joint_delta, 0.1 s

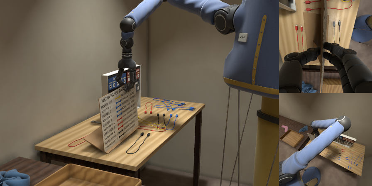R joints -13 109 -8 123 -62 4 -2, 495 -611 1130, 1 0 -100, -59 81 0, 0, tips 0 -20 174, 15 1 177, -15 2 177. Torso joints 917. Base. Camera 1360 1162 1573, -46 -86 -23, -88 47 0

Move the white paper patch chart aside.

R534522504514482535516500t500517493i500484492m500483491 B500500500
